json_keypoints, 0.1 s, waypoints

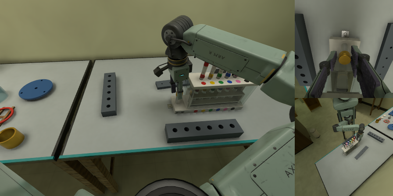R 652 99 94, 10 -14 -98, 82 57 0, 32. Base. Head 26 46. Camera 228 35 481, 62 30 -72, 44 -90 0
{"arm": {"points": [639.8, 116.7, 212.2, 630.5, 84.5, 94.0, 673.1, 114.4, 94.0]}, "base": [0.0, 0.0, 0.000], "head": [0.453, 0.803]}

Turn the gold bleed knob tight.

{"arm": {"points": [636.8, 115.6, 212.3, 630.9, 82.6, 94.2, 670.3, 116.6, 94.1]}, "base": [0.2, 0.5, 0.000], "head": [0.457, 0.804]}
